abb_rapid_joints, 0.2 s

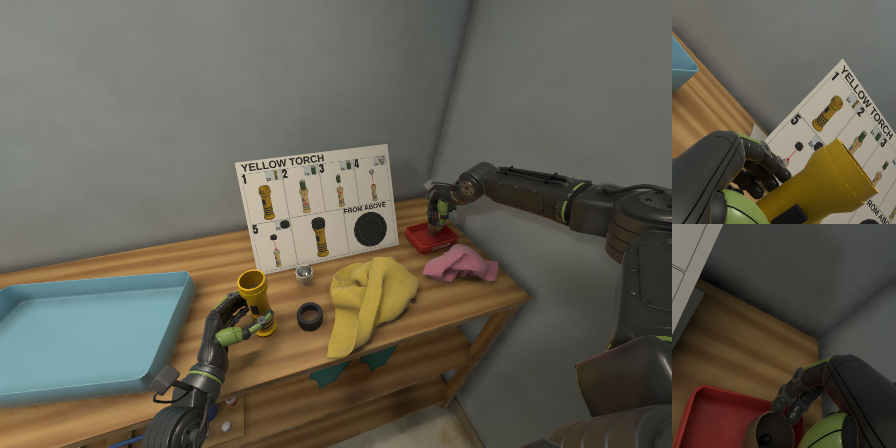R joints 99 67 -117 69 82 -40 32, 570 -547 71, 1 1 -100, 93 -36 0, 35, tips 16 21 124, 24 72 125, 6 71 125, -10 43 56, -22 42 50. L joints -5 8 -22 114 -150 18 -113, 460 -8 92, 36 -93 0, -93 -36 0, 54, tips 15 -12 124, 21 -81 125, 4 -82 126, -12 -82 122, -27 -84 109. Torso joints 352. Base. Head -22 38. Camera 101 -35 553, 73 -29 -62, -37 -93 0
T_ROB_R: MoveAbsJ [99.1,66.6,-116.7,68.7,81.6,-40.4,31.7], vmax, fine, tool0;
T_ROB_R: g_MoveTo 35.3;
T_ROB_R: Set_thumb [16.2,21.0,124.2];
T_ROB_R: Set_index [24.1,71.8,125.3];
T_ROB_R: Set_middle [6.5,70.8,124.9];
T_ROB_R: Set_ring [-10.1,43.2,55.7];
T_ROB_R: Set_little [-21.9,41.8,50.5];
T_ROB_L: MoveAbsJ [-5.0,8.1,-22.3,114.5,-150.1,18.3,-112.8], vmax, fine, tool0;
T_ROB_L: g_MoveTo 54.3;
T_ROB_L: Set_thumb [15.1,-12.2,124.4];
T_ROB_L: Set_index [20.9,-81.3,125.4];
T_ROB_L: Set_middle [4.1,-81.6,125.5];
T_ROB_L: Set_ring [-12.5,-82.3,121.7];
T_ROB_L: Set_little [-27.5,-83.9,109.3];
Set_torso [351.7];
Set_base [0.0,0.0,0.0];
Set_head [-22.0,38.1];

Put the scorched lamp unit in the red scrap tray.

T_ROB_R: MoveAbsJ [99.3,65.8,-119.8,68.2,82.4,-37.8,32.6], vmax, fine, tool0;
T_ROB_R: g_MoveTo 20.4;
T_ROB_R: Set_thumb [16.7,28.6,123.2];
T_ROB_R: Set_index [23.6,67.8,124.8];
T_ROB_R: Set_middle [6.5,67.9,124.4];
T_ROB_R: Set_ring [-10.2,43.4,55.7];
T_ROB_R: Set_little [-21.3,41.4,50.6];
T_ROB_L: MoveAbsJ [-5.0,8.0,-22.2,114.7,-150.2,18.6,-112.8], vmax, fine, tool0;
T_ROB_L: g_MoveTo 54.0;
T_ROB_L: Set_thumb [15.2,-12.3,124.4];
T_ROB_L: Set_index [20.9,-81.4,125.4];
T_ROB_L: Set_middle [4.1,-81.4,125.5];
T_ROB_L: Set_ring [-12.5,-82.1,121.7];
T_ROB_L: Set_little [-27.9,-84.2,109.4];
Set_torso [350.6];
Set_base [0.0,-0.2,0.0];
